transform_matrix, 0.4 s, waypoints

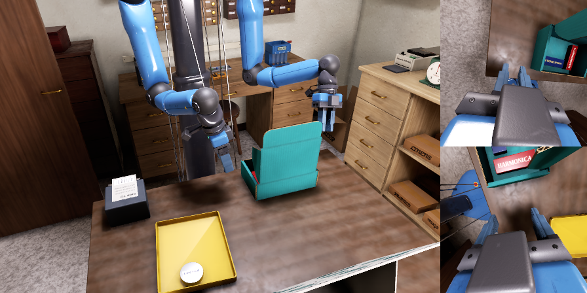R 465 -54 977, 1 21 -98, 100 -8 -1, 72. L 437 346 989, 41 -22 -89, -6 -98 21, 22. Base. Camera 1208 -308 1536, -80 26 -54, 34 94 -5
right matrix: 0.083 0.997 0.011 0.465 0.973 -0.083 0.214 -0.054 0.214 -0.007 -0.977 0.977; gripper: 0.072
left matrix: 0.910 -0.064 0.410 0.437 0.028 -0.976 -0.215 0.346 0.414 0.207 -0.886 0.989; gripper: 0.022
base: 0.000 0.000 0.000

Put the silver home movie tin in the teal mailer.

right matrix: 0.467 0.859 0.209 0.555 0.816 -0.510 0.274 -0.189 0.342 0.043 -0.939 0.977
left matrix: 0.910 -0.064 0.410 0.436 0.028 -0.976 -0.215 0.346 0.414 0.207 -0.886 0.990
